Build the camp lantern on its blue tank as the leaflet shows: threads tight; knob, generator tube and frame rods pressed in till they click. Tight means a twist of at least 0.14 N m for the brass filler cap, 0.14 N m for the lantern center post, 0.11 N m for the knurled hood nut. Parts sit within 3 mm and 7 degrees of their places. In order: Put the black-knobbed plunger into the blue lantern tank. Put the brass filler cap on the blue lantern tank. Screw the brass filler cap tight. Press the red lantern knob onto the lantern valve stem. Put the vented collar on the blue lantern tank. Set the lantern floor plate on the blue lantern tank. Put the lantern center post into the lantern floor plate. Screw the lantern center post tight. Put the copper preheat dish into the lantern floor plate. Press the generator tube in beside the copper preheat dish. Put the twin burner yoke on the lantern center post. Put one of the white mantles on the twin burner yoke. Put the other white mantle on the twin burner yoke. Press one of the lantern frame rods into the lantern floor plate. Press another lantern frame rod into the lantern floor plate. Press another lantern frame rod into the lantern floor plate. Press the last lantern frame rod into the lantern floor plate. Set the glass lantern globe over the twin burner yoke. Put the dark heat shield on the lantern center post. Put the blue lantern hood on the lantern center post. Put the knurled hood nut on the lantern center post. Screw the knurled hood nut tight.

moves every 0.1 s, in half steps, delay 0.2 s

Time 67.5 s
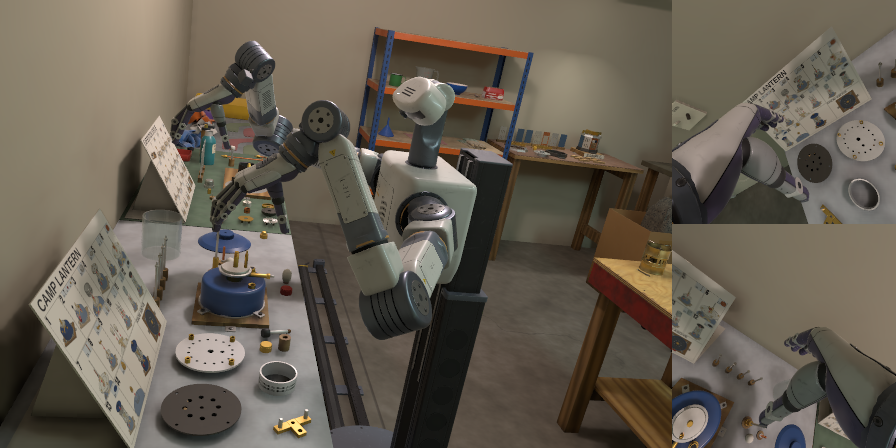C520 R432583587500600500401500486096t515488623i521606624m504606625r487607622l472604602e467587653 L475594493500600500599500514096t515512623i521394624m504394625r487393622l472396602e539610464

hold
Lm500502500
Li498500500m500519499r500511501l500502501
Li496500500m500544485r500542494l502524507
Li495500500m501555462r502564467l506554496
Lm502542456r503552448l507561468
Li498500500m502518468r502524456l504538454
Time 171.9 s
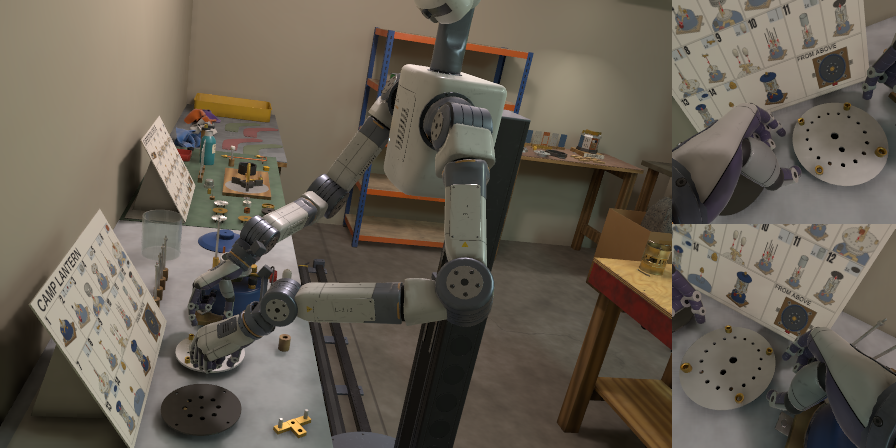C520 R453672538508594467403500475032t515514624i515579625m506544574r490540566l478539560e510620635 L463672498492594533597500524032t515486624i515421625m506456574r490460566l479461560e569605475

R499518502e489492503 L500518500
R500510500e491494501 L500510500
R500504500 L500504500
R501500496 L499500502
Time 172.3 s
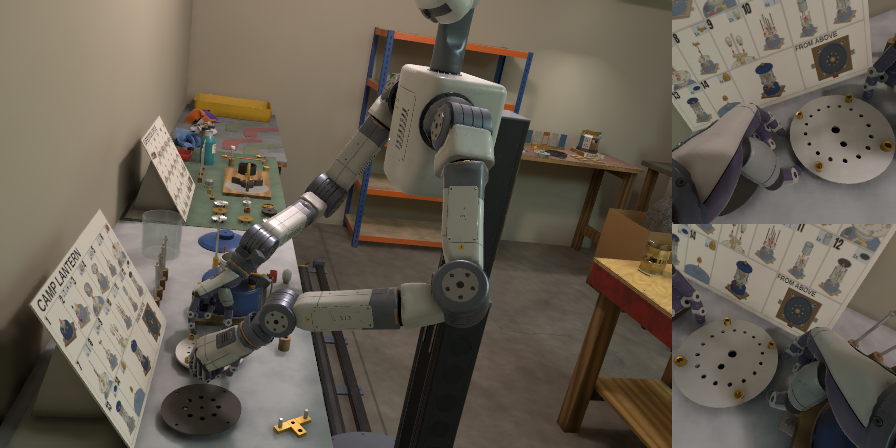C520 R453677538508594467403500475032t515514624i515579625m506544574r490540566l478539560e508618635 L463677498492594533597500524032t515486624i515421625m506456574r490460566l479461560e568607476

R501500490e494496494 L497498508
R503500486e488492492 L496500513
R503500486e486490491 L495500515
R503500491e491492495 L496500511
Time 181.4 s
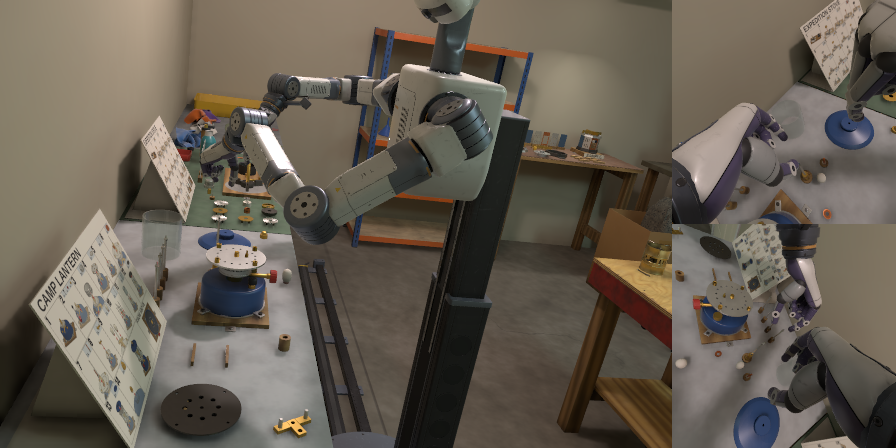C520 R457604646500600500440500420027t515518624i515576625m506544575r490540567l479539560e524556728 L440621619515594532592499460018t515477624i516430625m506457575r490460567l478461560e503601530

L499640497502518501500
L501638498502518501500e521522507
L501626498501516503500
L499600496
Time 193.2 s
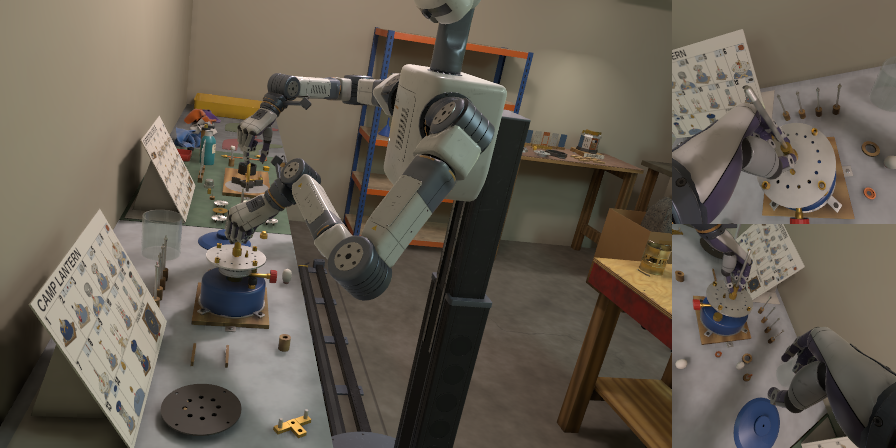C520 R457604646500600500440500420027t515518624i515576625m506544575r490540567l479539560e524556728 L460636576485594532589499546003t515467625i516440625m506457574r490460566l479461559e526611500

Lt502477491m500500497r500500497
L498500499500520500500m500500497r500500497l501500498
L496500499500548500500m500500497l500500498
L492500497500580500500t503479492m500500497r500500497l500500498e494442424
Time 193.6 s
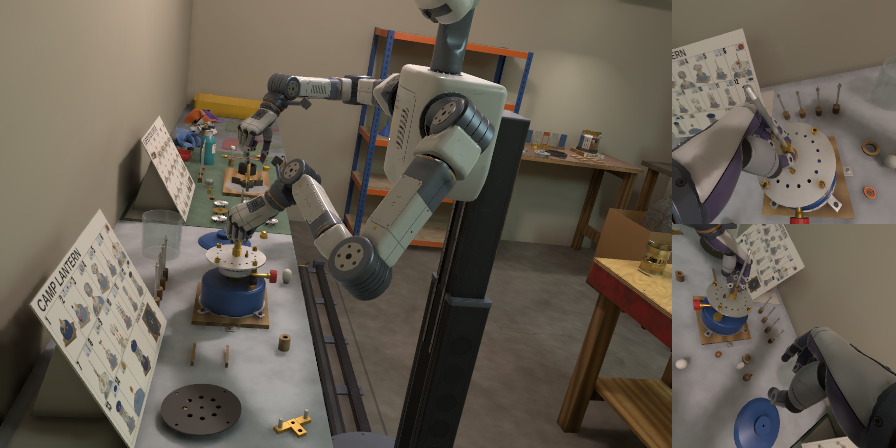C520 R457603646500600500440500420027t515518624i515576625m506544575r490540567l479539560e524556728 L460636576487594532591499541001t515465624i518440625m506456570r490460562l479461556e527610498

L492502499500602500500m500500497l500500498e481420418
L492502499500606500500t505480492m500500497r500499497l500499498e472414434
L492500499501598498500e465424461
L491500501501592498500m500500497l500499498
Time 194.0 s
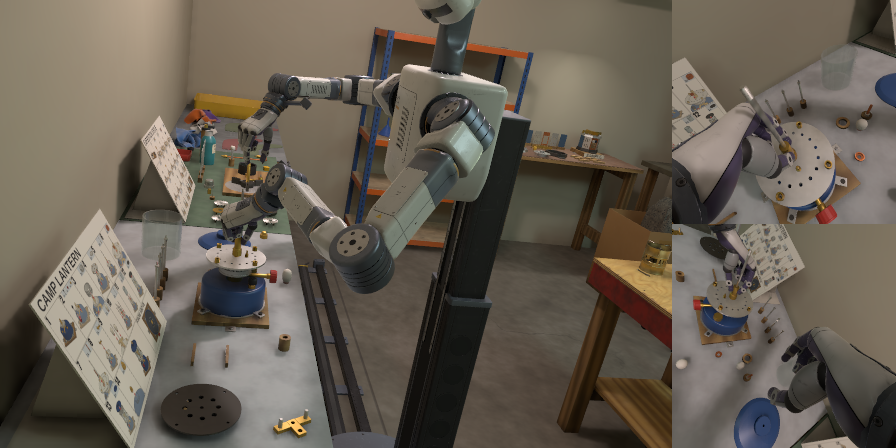C520 R457603646500600500440500420027t515518624i515576625m506544575r490540567l479539560e524556728 L460636576509594533598498479000t515464624i519441625m506456566r491460559l479460554e523597484

L492500504502588501500r499499498
L494500504502588501500
L494500504502590501500t503479492m500499499l500499499
L496500507503598499500r500498499
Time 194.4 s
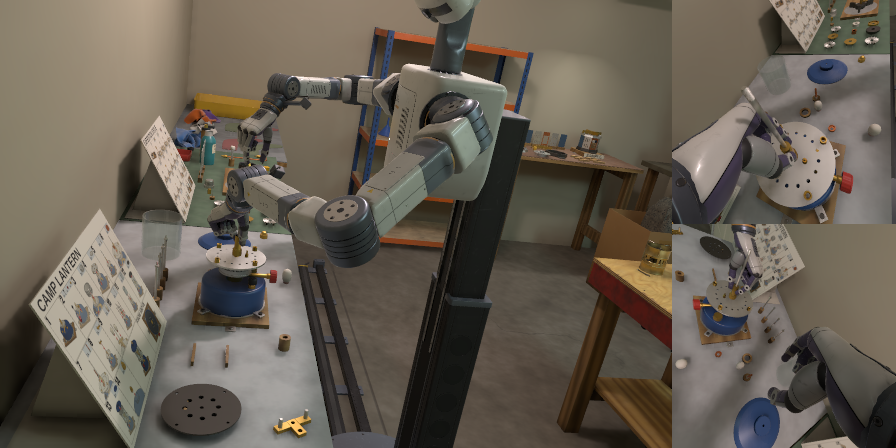C520 R457603646500600500440500420027t515518624i515576625m506544575r490540567l479539560e524556728 L459636576527594521566498425001t516465624i519441625m506456564r490459557l479459552e514586484

L497500509501610498500
L499500510500618500500
L501500511500622500500
L503500509500624500500
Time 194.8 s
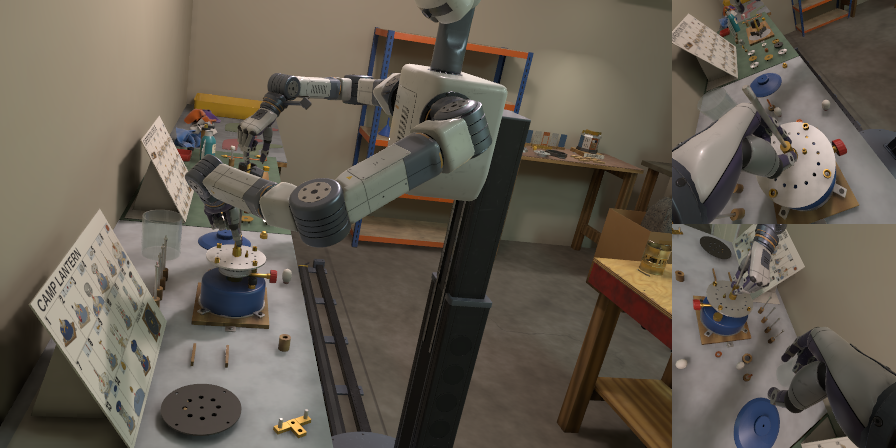C520 R457603646500600500440500420027t515518624i515576625m506544575r490540567l479539560e524556728 L459636576534594497497498400002t517465624i519441625m506456563r490457556l478458551e500584502

L505500510498622499500
L506498508498606499500
L504498506499584497500e476466585
L503498503499552497500
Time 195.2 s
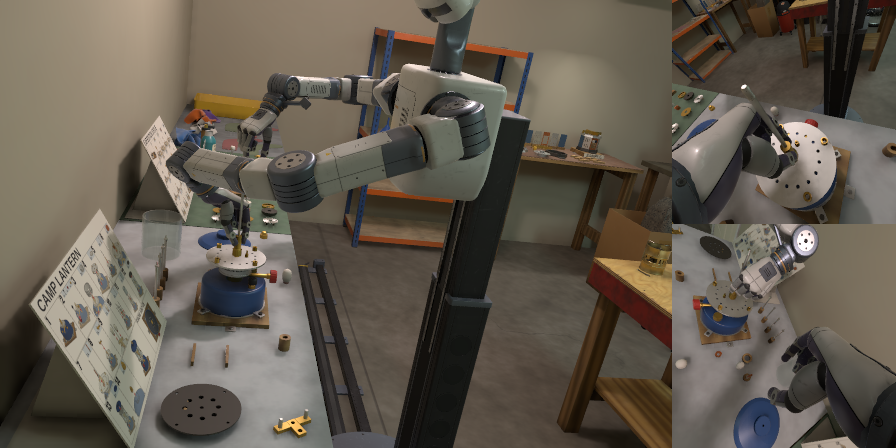C520 R457604646500600500440500420027t515518624i515576625m506544575r490540567l479539560e524556728 L459637577521594473425498434002t518465624i519441625m506455563r490457556l478458551e490579527

hold
hold
hold
L501498503500498500500t501488496i500511496
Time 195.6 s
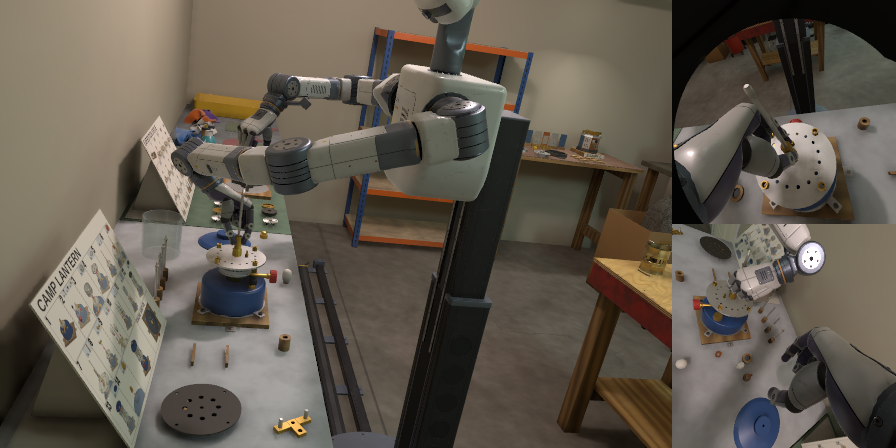C520 R457603646500600500440500420027t515518624i515576625m506544575r490540567l479539560e524556728 L459636577516594469412499453002t518465624i519441625m506455563r490457556l478458551e488576533

L499498502500490500500t500499500i500501500e499490489
L500498500499466502500t500502500i500498500e496490467
L498500499499440502500t500503500i500496500
L495502496500412500500t500505500i500494500m500501502r500501502l500501501
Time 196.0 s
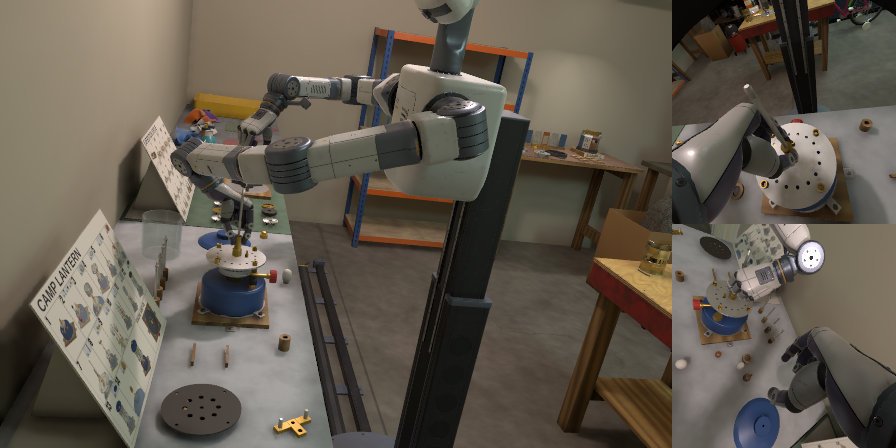C520 R457603646500600500440500420027t515518624i515576625m506544575r490540567l479539560e524556728 L459636577518594470417498444005t517468625i519440626m506455563r490457556l478458551e488574530

L496502492503392499500t499505499i498495500m500501506r500502504l500501503
L497500491502382501500t498504499i497497500r500501503l500501503
L499500489500380500500t498501500m500500506r500501506l501502506e567524364
L499500489500384500500i499499500m500500503r500501505l500500503e571512376
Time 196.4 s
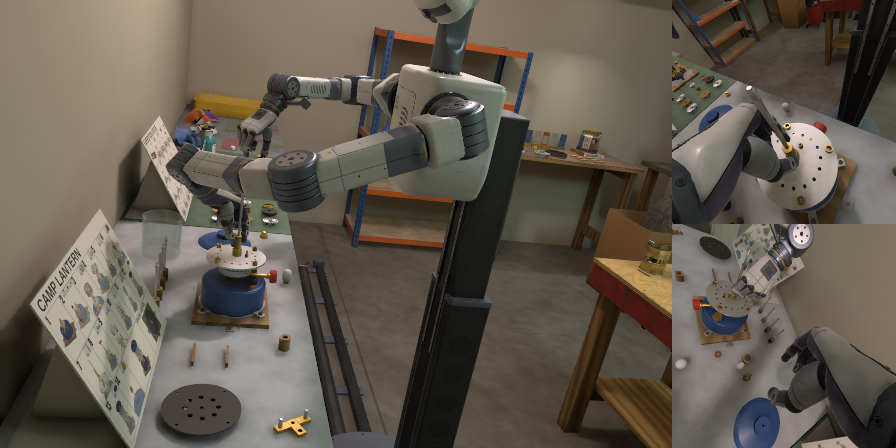C520 R457604646500600500440500420027t515518624i515576625m506544575r490540567l479539560e524556728 L459637577533594489474498403013t517473624i517435625m506457568r490459559l478460553e495580508

L501500492502388501500i499499500m500500502r500500504l500500503e573502389
L502500494501396503500i499500500m500500502r500500502l500500502
L506500496502408501500m500500502r500500502l501501503e556500434
L507500498502416501500m500500502e558532460
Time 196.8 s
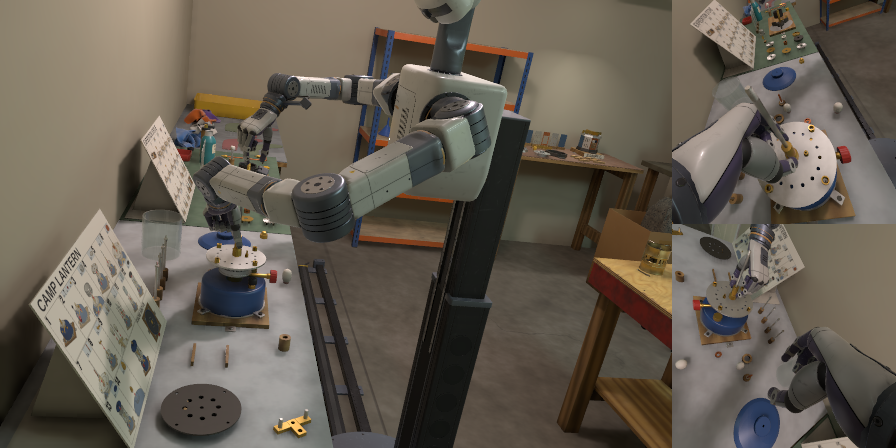C520 R457603646500600500440500420027t515518624i515576625m506544575r490540567l479539560e524556728 L459636576531594515551497414013t515473625i515433625m506457571r490459564l478460558e508580486

L507500498502416501500m500500502e566568484
L505500497500416500500
L503502497500410500500
L503502497499400502500m500499501
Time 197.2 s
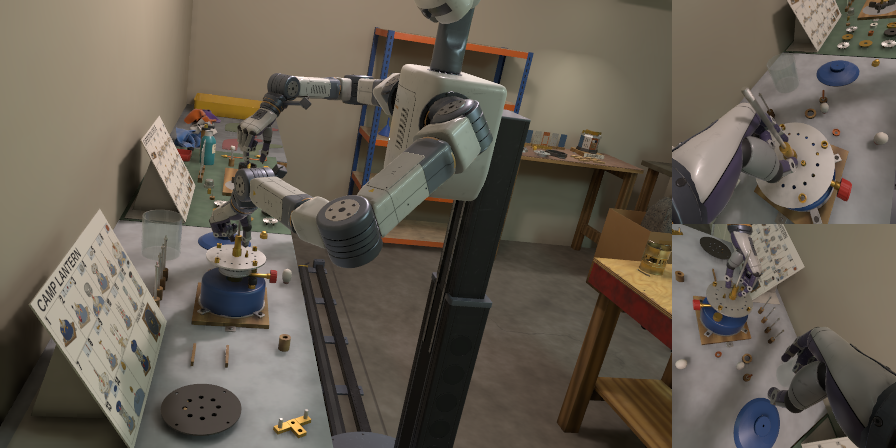C520 R457603646500600500440500420027t515518624i515576625m506544575r490540567l479539560e524556728 L460636576517594531591498458013t515473625i515434625m506457573r490459566l479461560e520590482

L504502499499394502500
L504500501500402500500
L504500501498422499500
L504500501498454499500
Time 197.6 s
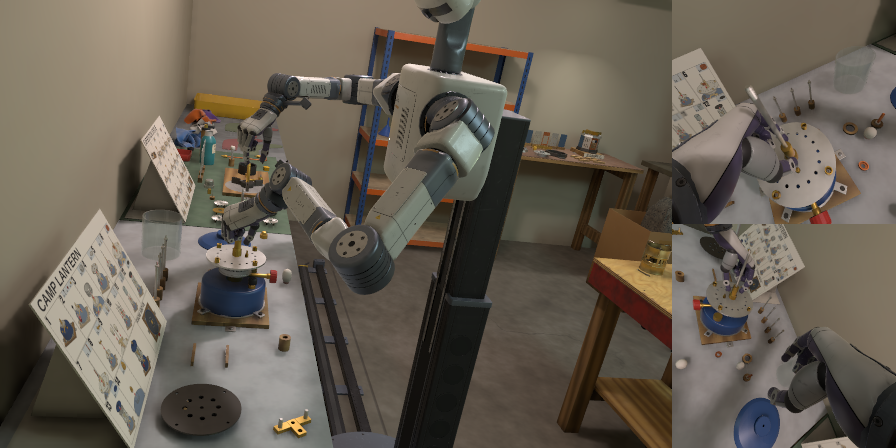C520 R457604646500600500440500420027t515518624i515576625m506544575r490540567l479539560e524556728 L460636576492593535596498526013t515473625i515434625m506456574r490459566l479461560e526605492

L502502501498482499500
hold
hold
hold
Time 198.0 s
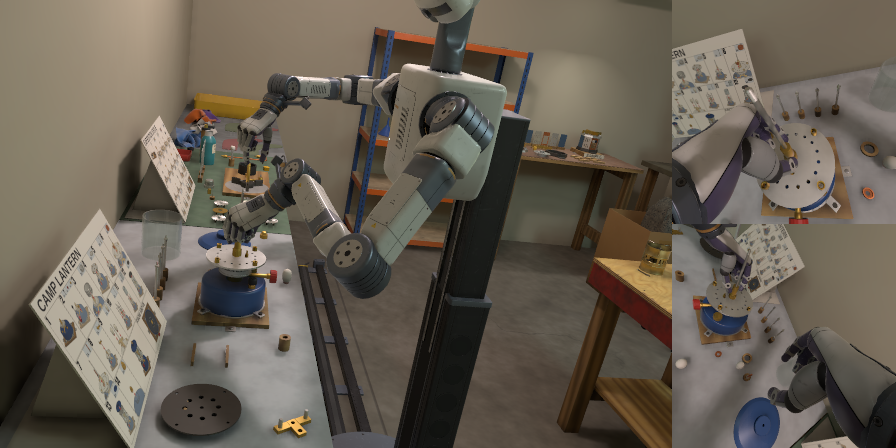C520 R457604646500600500440500420027t515518624i515576625m506544575r490540567l479539560e524556728 L460636576485593532589499546013t515473625i515434625m506456574r490459566l479461560e526610499

hold
Lt500494500i501505500
hold
Lt500494500i501505500
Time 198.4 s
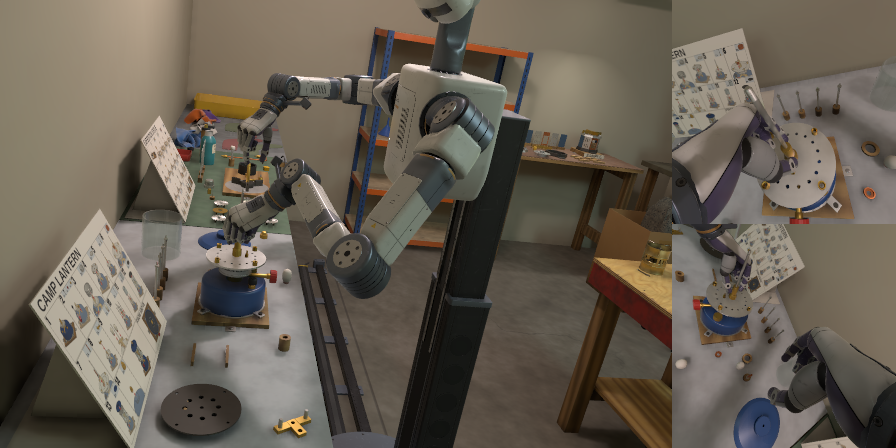C520 R457604646500600500440500420027t515518624i515576625m506544575r490540567l479539560e524556728 L460636576485594532589498546012t515472625i515435626m506456574r490459566l479461560e526610499

Lt500495500i500505500
Lt500500499i500505500
Lt500497499i500502499
Lt500489497i501509497m500500499r500500499l500500499
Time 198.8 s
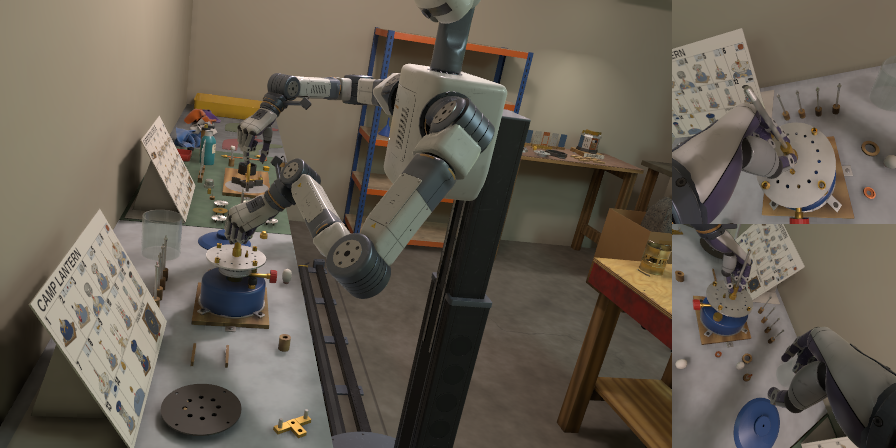C520 R457603646500600500440500420027t515518624i515576625m506544575r490540567l479539560e524556728 L460636576485594532589499546005t515468625i516440626m506456574r490459566l479461560e525610499

Lt501481494i502516494m500500497r500500497l501500497
Lt502477492i504520492
Lm500500497r500500497
L499500497500516500500t502478492i503521492m500500497r500500497l501500497
L496500499500542500500m500500497
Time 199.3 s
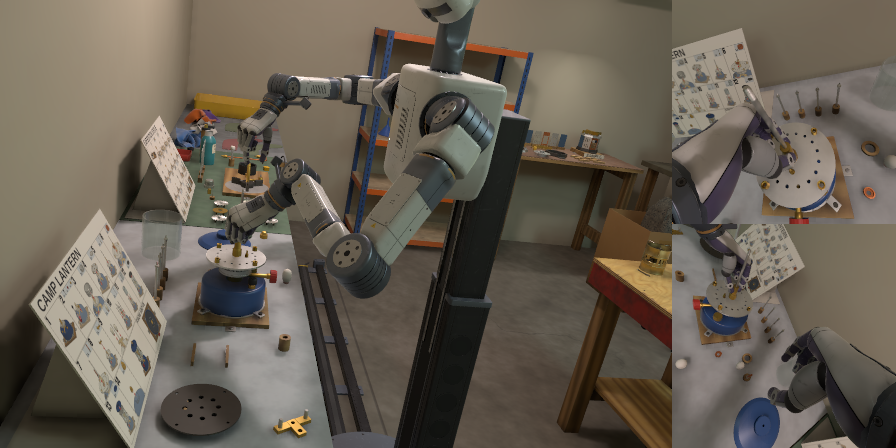C520 R457604646500600500440500420027t515518624i515576625m506544575r490540567l479539560e524556728 L460636576485594532589498546002t515465624i519441626m506456571r490460563l479461557e526610499

L494500498498572499500i501521491m500500497r500500497e494448430
L494502498498598499500m500500497r500500497l500500498
L494502498501608498500
L494502500503598499500m500500497r500499498l500499498
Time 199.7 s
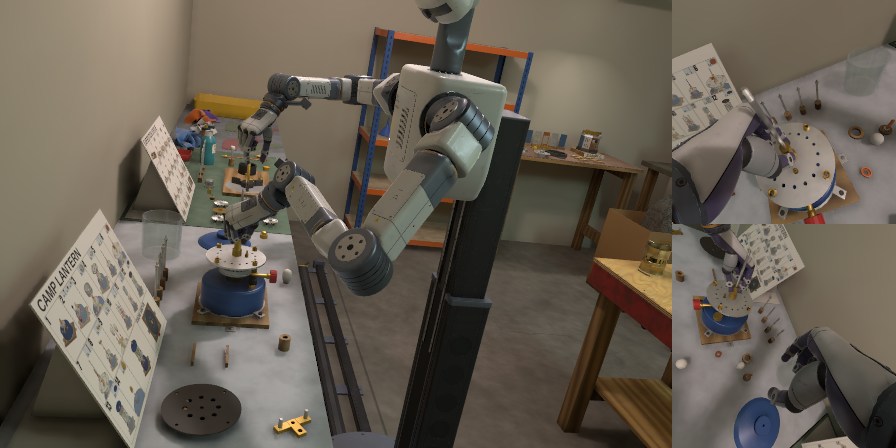C520 R457604646500600500440500420027t515518624i515576625m506544575r490540567l479539560e524556728 L460636576501594534600498501002t515465624i516441625m507456568r490460559l480461554e524600487

L494502500503588499500
L496502501502584501500m500500497r499499498l500499499
L495502503500584500500
L495500503500584500500
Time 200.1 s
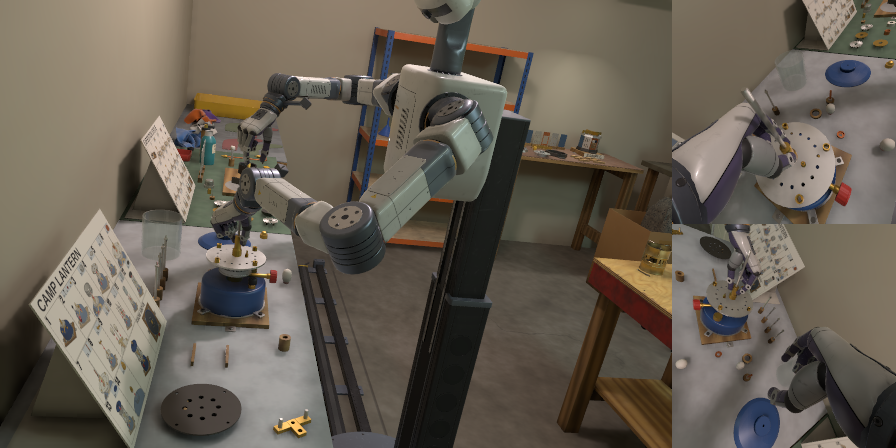C520 R457603646500600500440500420027t515518624i515576625m506544575r490540567l479539560e524556728 L459636576522594526579498439002t516465624i516441625m507456565r490459557l479460552e517587482

L494502504501594498500i504520492m500499499r500498499l500499499
L496502507501606498500
L497500508501616498500
L501500511503620499500
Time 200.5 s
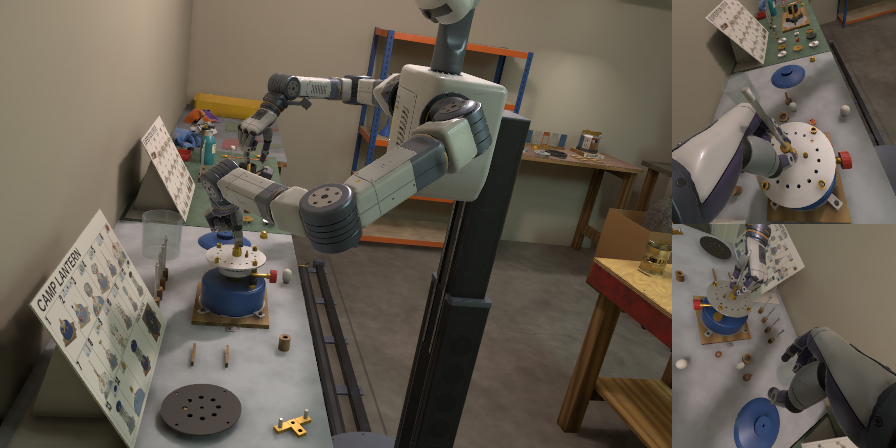C520 R457603646500600500440500420027t515518624i515576625m506544575r490540567l479539560e524556728 L459637576534594507526498403002t516465624i520441626m507455563r490457556l478459551e505585493

L503500511501622498500
L505500510500624500500e440462640
L508500509500612500500e459464621
L506498506500596500500t504479492i499521491l500499500e474472597
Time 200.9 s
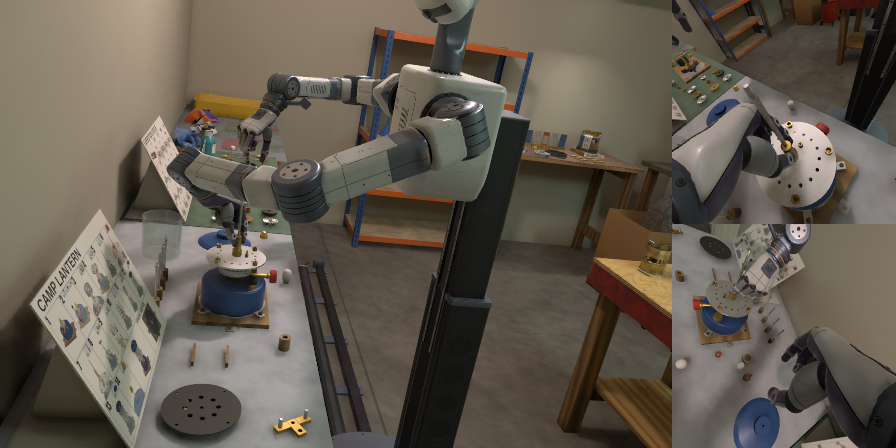C520 R457603646500600500440500420027t515518624i515576625m506544575r490540567l479539560e524556728 L459637577528594480445498417002t515465624i521441626m507455563r490457556l478459551e491580519

L505498504499564497500e485478564
L505498504499532497500
Lt503480492i492514493
L505498504i491511494
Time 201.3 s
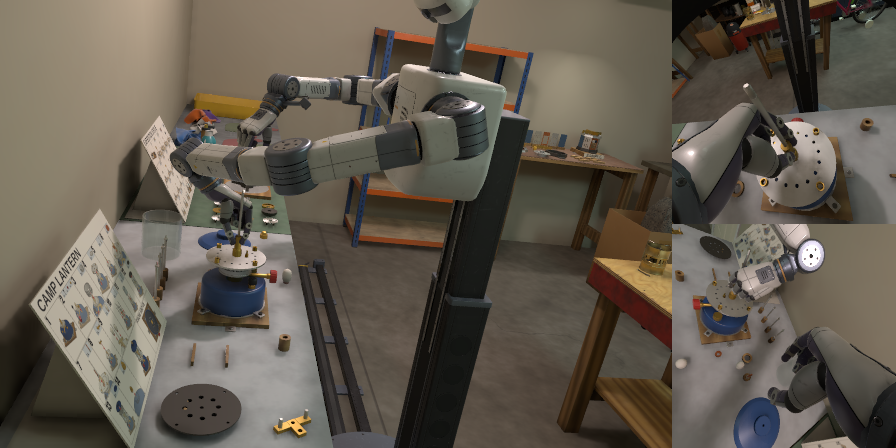C520 R457604646500600500440500420027t515518624i515576625m506544575r490540567l479539560e524556728 L459637577515594469412498452000t514463624i528448624m507455563r490457556l478458551e488575533

L504500506500500500500
Li499517492
hold
L496502513500498500500t503489497i501509497
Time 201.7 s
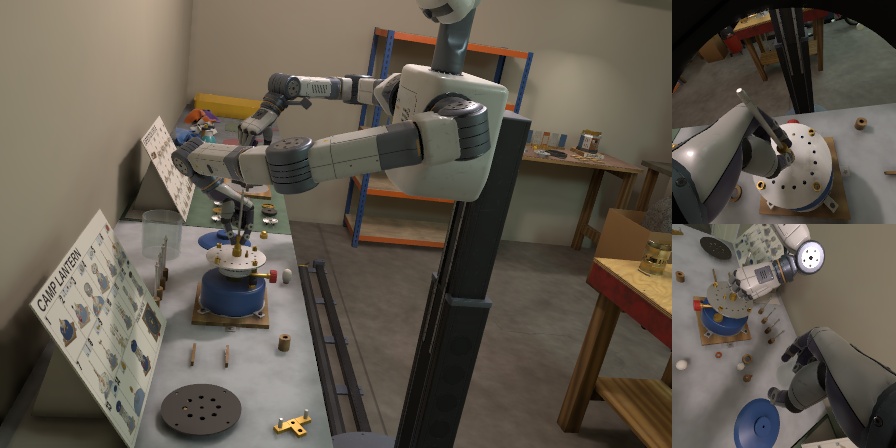C520 R457603645500600500440500420027t515518624i515576625m506544575r490540567l479539560e524556728 L460636575515594468412498453000t511464624i518444624m507455563r490457556l478458551e488575532

L496502511502496501500t499499500i501500500
L494502511502480501500t499501500i501498500
L495502509502454501500t499503499i500496500
L494502506500424500500t499507499i499493500m500501503r500501502l500501501
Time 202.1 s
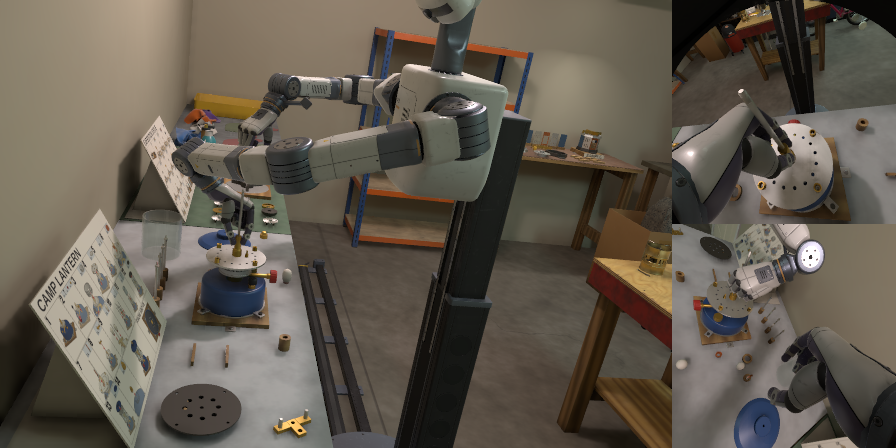C520 R457603646500600500440500420027t515518624i515576625m506544575r490540567l479539560e524556728 L460636576517594469415498448003t513466625i518442625m507455563r490457556l478458551e488575531

L494502498500400500500t501506499i498492500m500501507r500503503l501502505e529522396
L497500491500384500500t502505500i497494500m500502507r500501505l500501503
L498498487502380501500t503501500i498498500m500501507r500501503l501502506
L501500490502382501500t502500501m500500505r500500502e571520370
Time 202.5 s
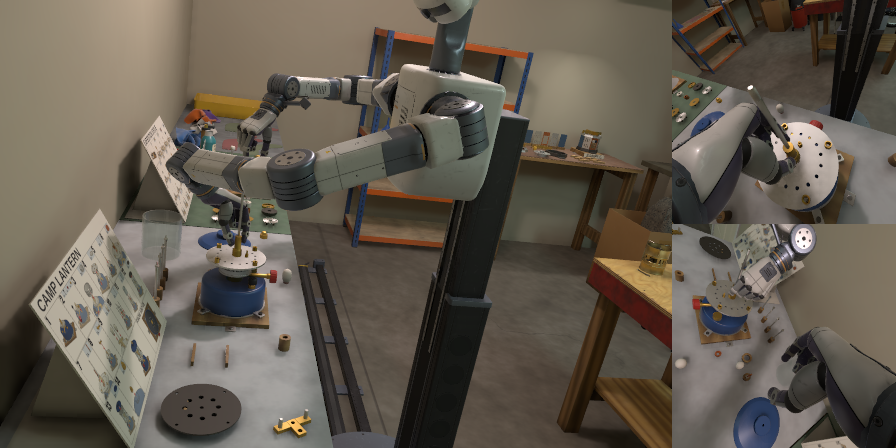C520 R457604647500600500440500420027t515518624i515576625m506544575r490540567l479539560e524556728 L459637577532594485464497407013t513473624i517434625m507456569r490459559l478460554e493580512

L503500492502384501500m500500502r500500502e574508379
L503500497502392501500m499500502r500500502l500500502
L503500497502402501500t500499500r500500502
L506500496502410501500i499500500r500500502e557518449
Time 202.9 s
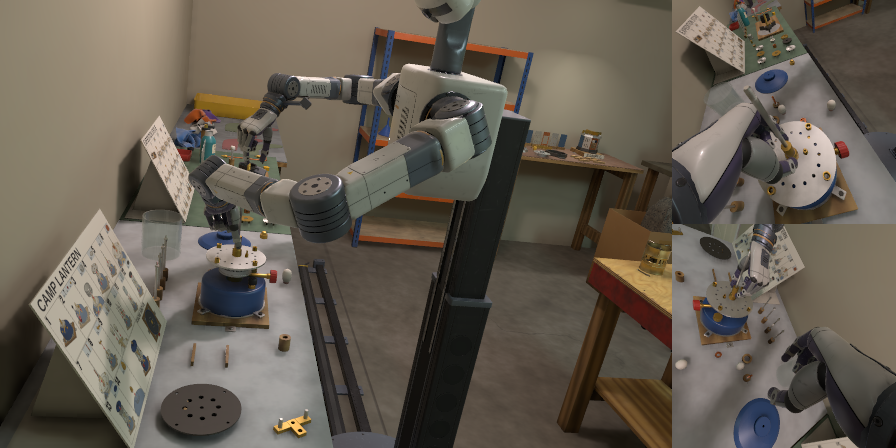C520 R457604646500600500440500420027t515518624i515576625m506544575r490540567l479539560e524556728 L459637576532594513543497410013t515473625i516434625m507457573r490459562l479461558e507582488

L507500498502414501500r500500502e567560476
L507502498502414501500r500500502e571588503
L505502497500410500500
L505500497500400500500r500501501
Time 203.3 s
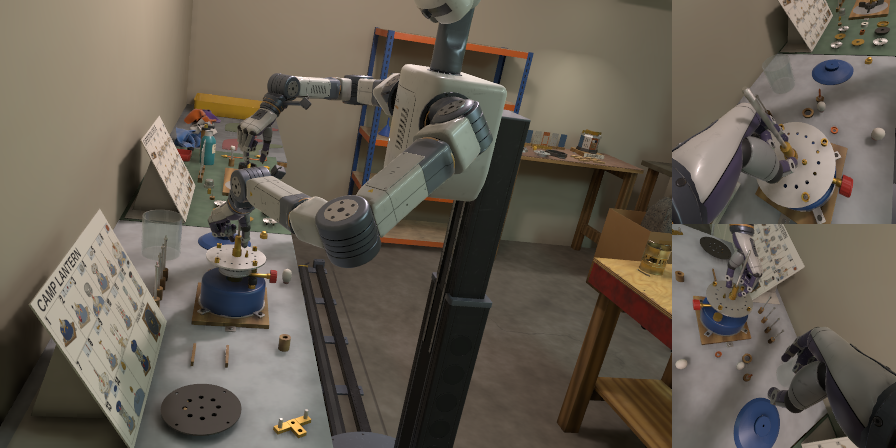C520 R457603646500600500440500420027t515518624i515576625m506544575r490540567l479539560e524556728 L460637576518594530588498453013t515473624i515433625m506457574r490459565l478461559e520592482

L506500502499390502500
L506500502499396502500
L504500501500414500500
L502500501498448499500
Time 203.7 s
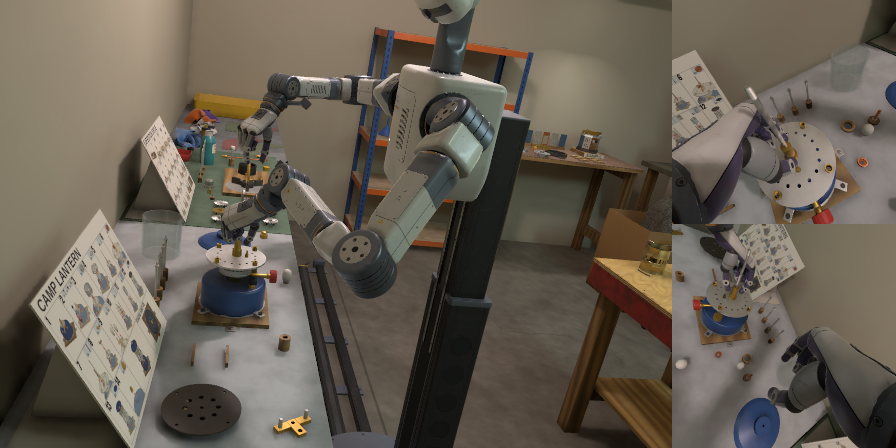C520 R457603646500600500440500420027t515518624i515576625m506544575r490540567l479539560e524556728 L460636576493593535597499524012t515473624i515433625m506457574r490460566l478461559e528608494

L502502501498478499500
hold
L503502499498500499500
Lt500496500i500503500
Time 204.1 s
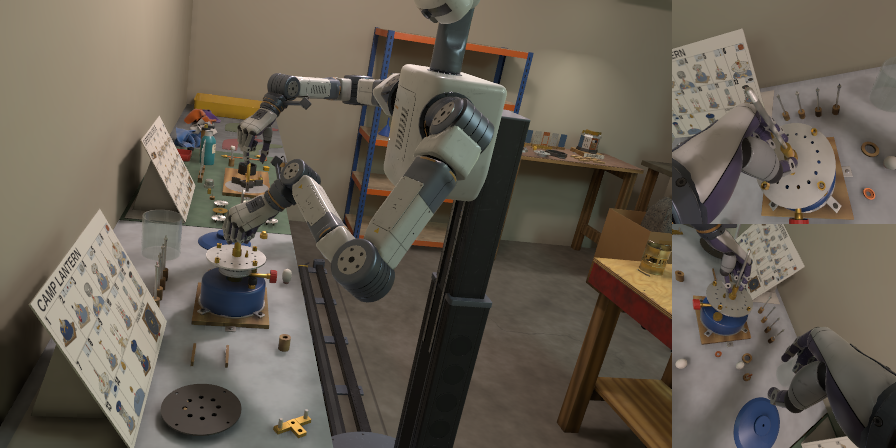C520 R457604646500600500440500420027t515518624i515576625m506544575r490540567l479539560e524556728 L460636576485593532589499546012t515473624i515433625m506457574r490460566l478461559e528613501

L499500502t500495500i500504500
Lt500495500i500504500
Lt500495500i500505500
Lt500496500i500505500
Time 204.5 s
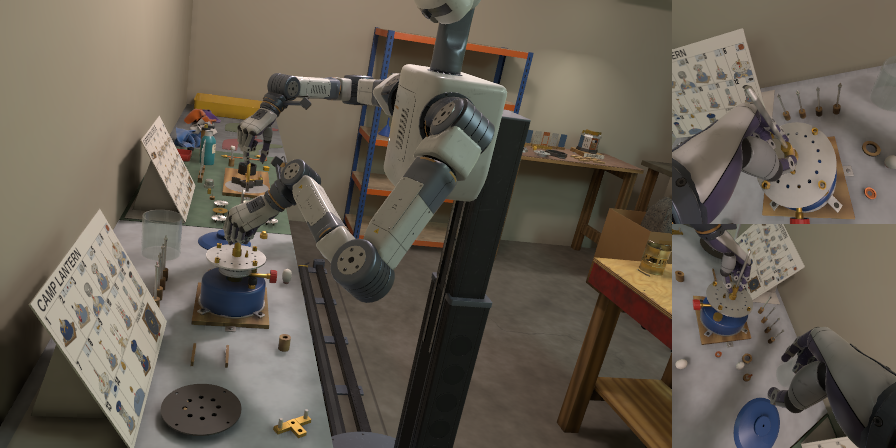C520 R457604646500600500440500420027t515518624i515576625m506544575r490540567l479539560e524556728 L460636576485594532589499546007t515469624i515437625m506457574r490460566l478461559e528613501

Lt500501500i500505500
Lt500497499i500502499
Lt501489497i502509497m500499499r500499499l501500499
Lt502480494i503516494m500500497r500500497l501500497
Lt502477491i503520492
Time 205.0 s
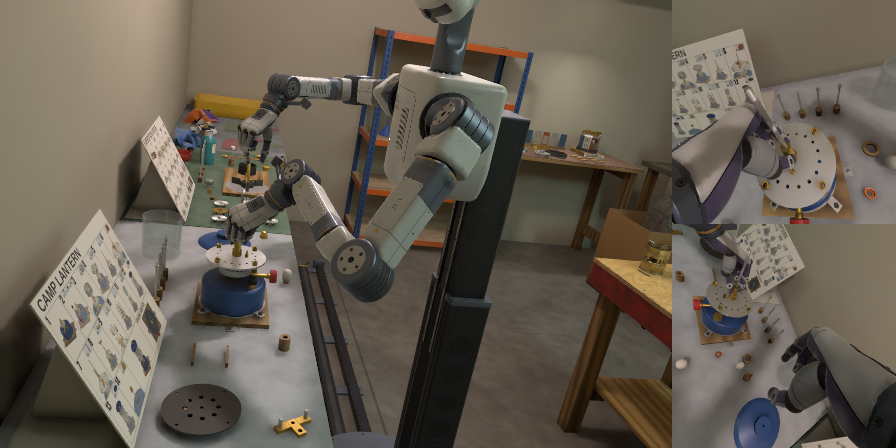C520 R457604646500600500440500420027t515518624i515576625m506544575r490540567l479539560e524556728 L460636576485594532589499546004t515467625i516440625m506457574r490460565l479461559e528613501

L500500500500502500500m500500497r500500497
L498500499500524500500i504520492m500500497r500500497l501500498
L497500497500552500500t503479492m500500497l501499498
L494502498501584498500m500500497r500500497l500499498e491440419
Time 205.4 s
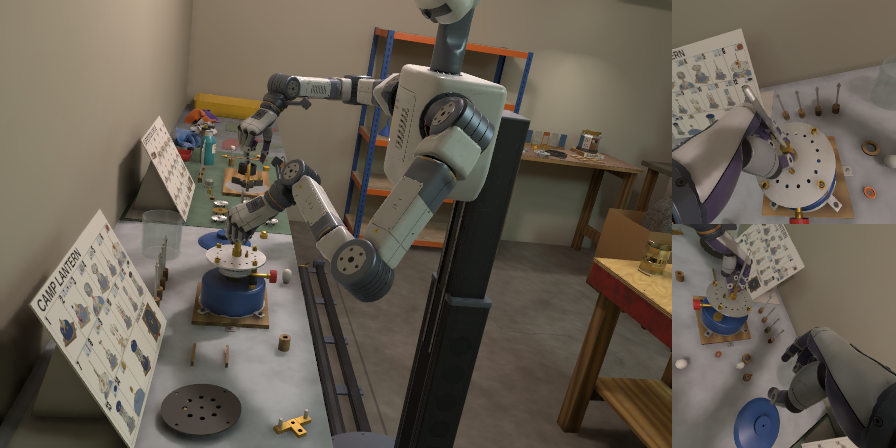C520 R457604646500600500440500420027t515518624i515576625m506544575r490540567l479539560e524556728 L460637576487594532592499540002t515465624i516441625m506456570r490460562l479461556e528612499

L494502500501606498500m500500497r500500497l500500498
L493502502501606498500
L493500502502596501500m500500497r500499498l500499498
L494500504502590501500
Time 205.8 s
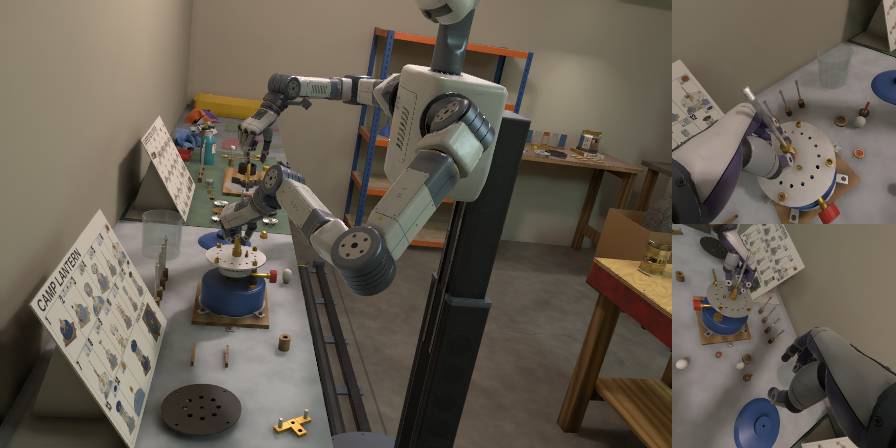C520 R457603646500600500440500420027t515518624i515576625m506544575r490540567l479539560e524556728 L460637576511594532597498475001t515465624i518441625m506456567r491460559l479460553e524598485

L494500504502588501500t504479492m500500497
L494500506503588499500m500499498r499499499l500499499e442462527
L496500507503592499500
L496500507500600500500
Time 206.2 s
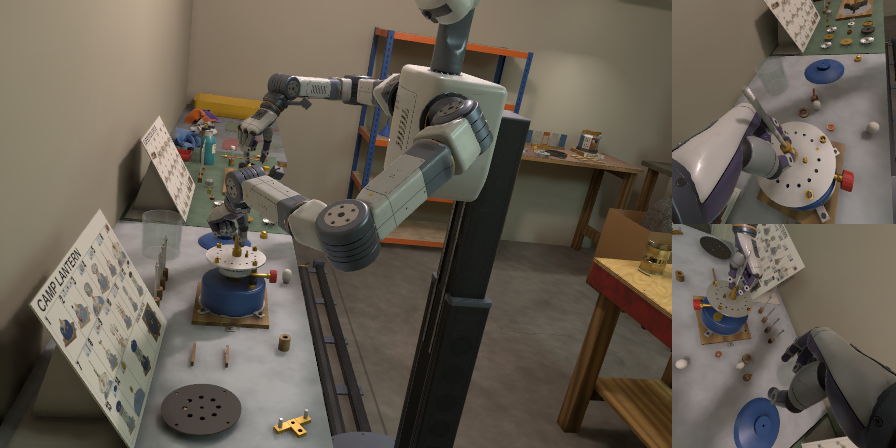C520 R457603646500600500440500420027t515518624i515576625m506544575r490540567l479539560e524556728 L459637576528594520563498423002t515465624i518441625m506456564r490459557l479459552e514588485

L499500510500612500500r500499499
L501500511500618500500
L503500511501622498500e421462630
L505500510498624499500e431454637
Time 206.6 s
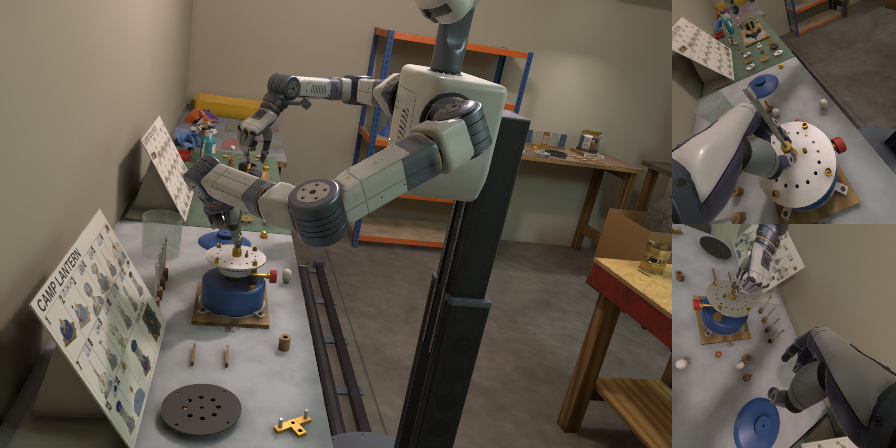C520 R457604646500600500440500420027t515518624i515576625m506544575r490540567l479539560e524556728 L459637576534594496493499400002t516465624i518441625m506455563r490458556l478458551e500585503

L506500508498618499500e449460633
L506500506498600499500e470472608
L505498504498576499500e481476576
L503498503498544499500
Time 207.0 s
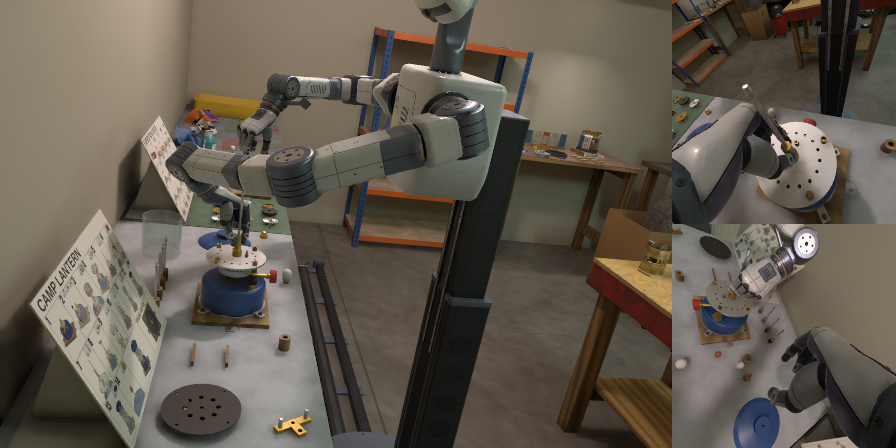C520 R457604646500600500440500420027t515518624i515576625m506544575r490540567l479539560e524556728 L459637577521594473422499437002t516466624i518441625m506455563r490458556l478458551e489577528

hold
hold
hold
Lt504478492r500499500
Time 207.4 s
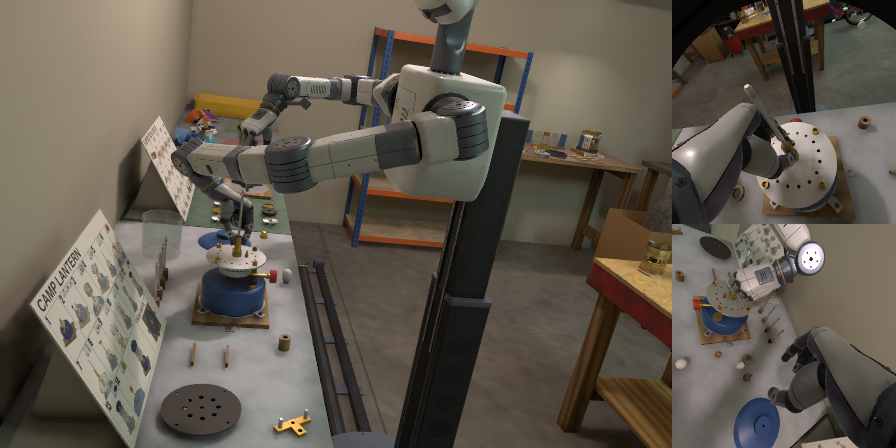C520 R457603646500600500440500420027t515518624i515576625m506544575r490540567l479539560e524556728 L459637577515594469412499453002t516466624i518441625m506455563r490458556l478458551e488575533

hold
L502498501
hold
Lt503484495i500514495
Lt502490497i498508497m500499499l500500499
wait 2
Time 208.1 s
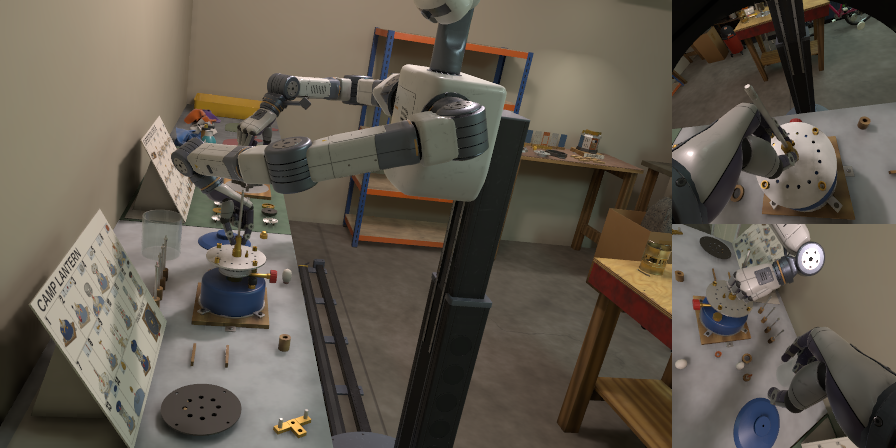C520 R457604646500600500440500420027t515518624i515576625m506544575r490540567l479539560e524556728 L459637577515594469412499453003t517466625i518441625m506455563r490457556l478458551e488575533

L501500503500498500500t501495499i501504499
L499500502500494500500t499500500i501500500m500501501l500500501
L500498500500476500500t500502500i501498500
L498500499500452500500t500504500i500495500
